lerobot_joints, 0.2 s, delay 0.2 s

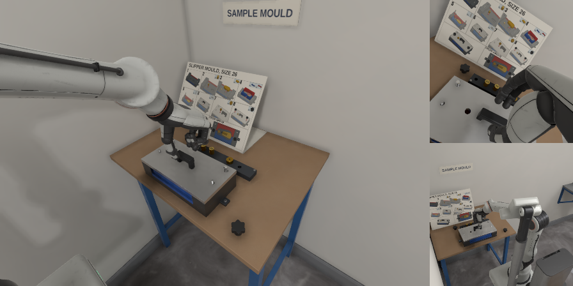R joints -12 -11 126 -14 35 11, 538 123 137, -3 12 -99, 100 -4 -4, 46, tips 21 33 176, 33 100 178, 9 102 178, -14 57 92, -30 55 84. Torso joints 386. Base. Camera 226 -292 525, 60 54 -59, 64 -77 -6
{"j1.pos": -12.0, "j2.pos": -11.2, "j3.pos": 125.5, "j4.pos": -14.1, "j5.pos": 35.1, "j6.pos": 11.3, "grip.pos": 34, "thumb_x.pos": 21.2, "thumb_y.pos": 33.4, "thumb_z.pos": 176.1, "index_x.pos": 33.3, "index_y.pos": 100.2, "index_z.pos": 177.6, "middle_x.pos": 8.7, "middle_y.pos": 101.9, "middle_z.pos": 178.0, "ring_x.pos": -14.1, "ring_y.pos": 57.0, "ring_z.pos": 92.4, "little_x.pos": -30.0, "little_y.pos": 55.0, "little_z.pos": 83.6, "t1.pos": 386.1, "forward.pos": 0.0, "left.pos": 0.0, "turn_left.pos": 0.0}

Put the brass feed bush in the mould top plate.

{"j1.pos": -4.8, "j2.pos": -1.5, "j3.pos": 114.5, "j4.pos": -2.3, "j5.pos": 35.6, "j6.pos": -14.5, "grip.pos": 33, "thumb_x.pos": 21.5, "thumb_y.pos": 34.4, "thumb_z.pos": 176.1, "index_x.pos": 34.0, "index_y.pos": 100.7, "index_z.pos": 177.4, "middle_x.pos": 8.7, "middle_y.pos": 99.9, "middle_z.pos": 178.0, "ring_x.pos": -14.1, "ring_y.pos": 56.7, "ring_z.pos": 93.6, "little_x.pos": -29.4, "little_y.pos": 55.3, "little_z.pos": 84.0, "t1.pos": 386.1, "forward.pos": -0.1, "left.pos": 0.0, "turn_left.pos": 0.0}
